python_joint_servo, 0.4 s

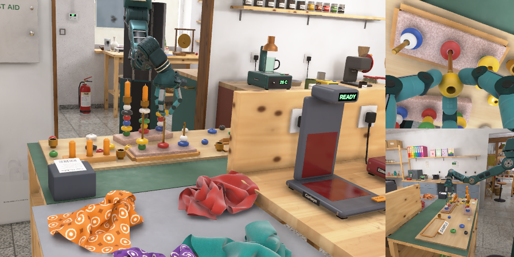R joints -17 56 56 42 -108 103, 592 229 183, 0 0 -100, 33 -94 0, 24, tips 0 -19 152, 18 10 152, -18 10 152. Torso joints 735. Base. Camera 2102 447 525, -96 -7 -26, -9 99 6
arm.servo_j([-0.295, 0.980, 0.974, 0.742, -1.888, 1.790])
arm.gripper.move(0.024)
arm.move_thumb(0.000, -0.019, 0.152)
arm.move_index(0.018, 0.010, 0.152)
arm.move_middle(-0.018, 0.010, 0.152)
torso.move(0.735)
base.move(0.000, 0.000, 0.000)

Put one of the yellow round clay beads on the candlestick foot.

arm.servo_j([-0.295, 0.959, 0.948, 0.732, -1.852, 1.757])
arm.gripper.move(0.009)
arm.move_thumb(0.000, -0.005, 0.145)
arm.move_index(-0.004, -0.002, 0.140)
arm.move_middle(0.003, 0.000, 0.141)
